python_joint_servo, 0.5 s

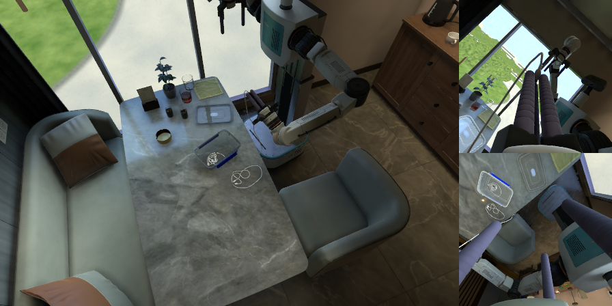R joints 145 17 80 88 99 124 -152, 427 37 1438, 0 0 -100, 0 -100 0, 116. L joints 141 91 28 98 56 -93 161, 530 385 1318, 18 -87 46, -54 30 79, 11. Torso joints 836. Camera 1035 1133 2218, -25 -49 -84, -86 51 -5
right.servo_j([2.539, 0.296, 1.404, 1.534, 1.731, 2.168, -2.658])
right.gripper.move(0.116)
left.servo_j([2.465, 1.588, 0.491, 1.706, 0.985, -1.631, 2.816])
left.gripper.move(0.011)
torso.move(0.836)

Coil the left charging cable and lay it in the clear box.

left.servo_j([2.389, 1.499, 0.457, 1.727, 1.202, -1.722, 2.241])
left.gripper.move(0.007)
